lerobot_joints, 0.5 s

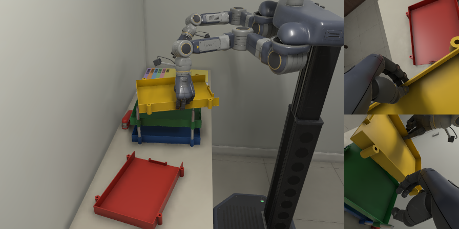R joints 66 88 -88 99 116 -53 -76, 497 -189 335, 42 6 -91, -3 100 6, 28, tips 15 25 124, 23 69 125, 7 69 125, -10 40 66, -22 39 60. L joints -62 88 90 93 -104 -85 74, 460 145 277, 8 -33 -94, 22 -91 34, 0, tips 16 -41 124, 24 -54 125, 7 -55 126, -10 -43 56, -22 -42 51. Torso joints 752. Base. Camera 384 1202 868, 9 -85 -52, -99 -10 0
{"right_j1.pos": 66.1, "right_j2.pos": 88.5, "right_j3.pos": -88.3, "right_j4.pos": 99.1, "right_j5.pos": 116.4, "right_j6.pos": -53.3, "right_j7.pos": -75.6, "right_grip.pos": 29, "right_thumb_x.pos": 15.2, "right_thumb_y.pos": 25.4, "right_thumb_z.pos": 124.3, "right_index_x.pos": 23.3, "right_index_y.pos": 68.6, "right_index_z.pos": 125.4, "right_middle_x.pos": 6.8, "right_middle_y.pos": 68.7, "right_middle_z.pos": 125.2, "right_ring_x.pos": -9.9, "right_ring_y.pos": 40.3, "right_ring_z.pos": 65.6, "right_little_x.pos": -21.6, "right_little_y.pos": 39.0, "right_little_z.pos": 59.7, "left_j1.pos": -61.9, "left_j2.pos": 87.5, "left_j3.pos": 89.9, "left_j4.pos": 92.8, "left_j5.pos": -104.0, "left_j6.pos": -85.1, "left_j7.pos": 73.6, "left_grip.pos": 0, "left_thumb_x.pos": 15.7, "left_thumb_y.pos": -41.5, "left_thumb_z.pos": 124.0, "left_index_x.pos": 24.2, "left_index_y.pos": -54.3, "left_index_z.pos": 124.9, "left_middle_x.pos": 6.6, "left_middle_y.pos": -54.9, "left_middle_z.pos": 125.6, "left_ring_x.pos": -10.4, "left_ring_y.pos": -43.1, "left_ring_z.pos": 55.6, "left_little_x.pos": -22.0, "left_little_y.pos": -41.6, "left_little_z.pos": 51.1, "t1.pos": 751.9, "forward.pos": 0.0, "left.pos": 0.0, "turn_left.pos": 0.0}

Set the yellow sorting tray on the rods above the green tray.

{"right_j1.pos": 66.2, "right_j2.pos": 88.3, "right_j3.pos": -88.5, "right_j4.pos": 99.3, "right_j5.pos": 116.2, "right_j6.pos": -53.0, "right_j7.pos": -75.6, "right_grip.pos": 30, "right_thumb_x.pos": 15.3, "right_thumb_y.pos": 25.1, "right_thumb_z.pos": 124.3, "right_index_x.pos": 23.3, "right_index_y.pos": 68.7, "right_index_z.pos": 125.4, "right_middle_x.pos": 6.8, "right_middle_y.pos": 68.8, "right_middle_z.pos": 125.2, "right_ring_x.pos": -9.9, "right_ring_y.pos": 40.3, "right_ring_z.pos": 65.6, "right_little_x.pos": -21.4, "right_little_y.pos": 39.0, "right_little_z.pos": 59.8, "left_j1.pos": -58.5, "left_j2.pos": 88.0, "left_j3.pos": 89.5, "left_j4.pos": 71.6, "left_j5.pos": -103.9, "left_j6.pos": -86.2, "left_j7.pos": 79.4, "left_grip.pos": 0, "left_thumb_x.pos": 20.7, "left_thumb_y.pos": -78.5, "left_thumb_z.pos": 103.0, "left_index_x.pos": 19.3, "left_index_y.pos": -35.5, "left_index_z.pos": 115.4, "left_middle_x.pos": 4.2, "left_middle_y.pos": -34.1, "left_middle_z.pos": 112.8, "left_ring_x.pos": -10.7, "left_ring_y.pos": -43.5, "left_ring_z.pos": 55.3, "left_little_x.pos": -21.5, "left_little_y.pos": -41.5, "left_little_z.pos": 51.0, "t1.pos": 753.6, "forward.pos": -0.1, "left.pos": 0.0, "turn_left.pos": 0.0}
